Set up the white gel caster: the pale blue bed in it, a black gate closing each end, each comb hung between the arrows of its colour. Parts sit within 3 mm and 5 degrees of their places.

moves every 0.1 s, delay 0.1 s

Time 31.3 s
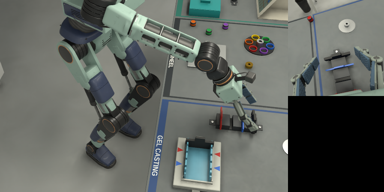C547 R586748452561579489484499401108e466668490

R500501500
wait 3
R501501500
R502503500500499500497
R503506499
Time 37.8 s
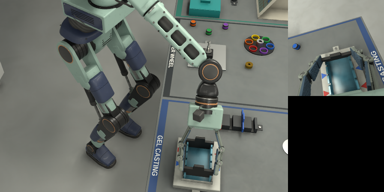C547 R537747401491579439401500515087e486653497

R500506500
R500506500
R500505500
R500503500
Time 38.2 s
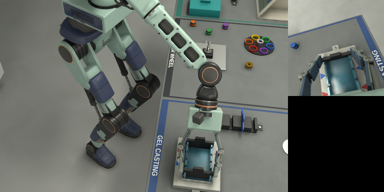C547 R537749401491579439401500515087e486654496

R500502500
hold
hold
R500502500500500501521
hold
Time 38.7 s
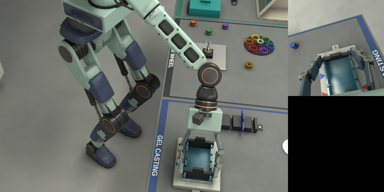C547 R537750401491579439401500515087e486654496

hold
R500499500
hold
hold
R500498500
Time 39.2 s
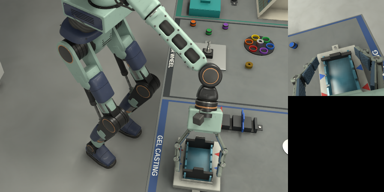C547 R537750401490579439401499515108e487655496

R500494500
R500486501500499499500
R500476501500498499500
R501474504500494500500
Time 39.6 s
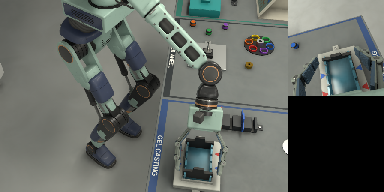C547 R537746402492579439401500514108e485651497

R504479509500488501500
R507488516500484500500e479480504
R508495521500482500500
R509499524501481500500
